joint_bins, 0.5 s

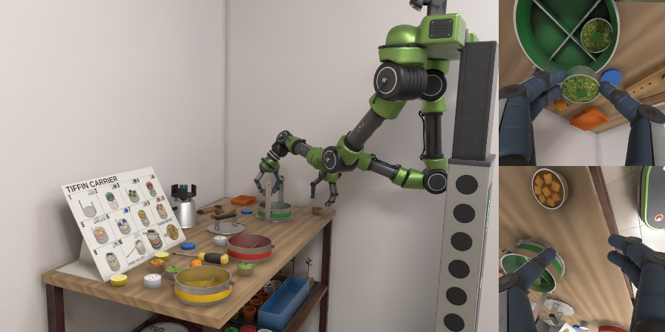R joints -21 -14 124 -24 -62 -144, 468 -117 913, 25 7 -97, -95 19 -23, 65, tips 0 -42 145, 12 41 147, -12 40 146. L joints -28 37 65 -36 -82 -102, 691 -38 941, 14 -13 -98, 68 73 0, 42, tips 0 30 145, 12 -27 146, -12 -32 147. Torso joints 660. Base. Camera -259 1615 1342, 53 -83 -15, -84 -54 2

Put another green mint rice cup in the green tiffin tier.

128 128 128 128 128 128 133 128 128 128 128 128 128 128 128 128 126 128 128 127 128 128 54 128 128 128 128 128 128 128 128 128 128 128 128 128
